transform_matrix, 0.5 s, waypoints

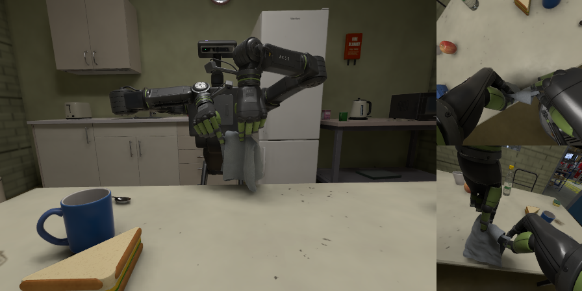R 480 51 897, 19 41 -89, 98 -14 15, 0, tips 16 39 125, 18 54 126, 7 45 63, -10 42 56, -22 42 51. L 500 112 911, -48 -4 -88, -87 -7 48, 0, tips 10 -37 124, 17 -49 125, 7 -45 63, -10 -43 55, -22 -42 51. Camera 1056 93 989, -98 -9 -18, -9 100 -2
right matrix: 0.063 0.979 0.194 0.480 0.902 -0.139 0.409 0.051 0.428 0.149 -0.892 0.897; gripper: 0.000; thumb: 0.016 0.039 0.125; index: 0.018 0.054 0.126; middle: 0.007 0.045 0.063; ring: -0.010 0.042 0.056; little: -0.022 0.042 0.051
left matrix: 0.078 -0.874 -0.479 0.500 -0.997 -0.068 -0.037 0.112 -0.001 0.480 -0.877 0.911; gripper: 0.000; thumb: 0.010 -0.037 0.124; index: 0.017 -0.049 0.125; middle: 0.007 -0.045 0.063; ring: -0.010 -0.043 0.055; little: -0.022 -0.042 0.051

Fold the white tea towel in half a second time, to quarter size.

right matrix: 0.063 0.979 0.194 0.484 0.902 -0.139 0.409 0.049 0.428 0.149 -0.892 0.910; thumb: 0.016 0.055 0.120; index: 0.019 0.038 0.121; ring: -0.010 0.044 0.055; little: -0.022 0.041 0.052
left matrix: 0.078 -0.874 -0.479 0.500 -0.997 -0.069 -0.036 0.112 -0.002 0.480 -0.877 0.911; gripper: 0.001; thumb: 0.017 -0.054 0.119; index: 0.019 -0.034 0.119; ring: -0.010 -0.043 0.056; little: -0.021 -0.041 0.051
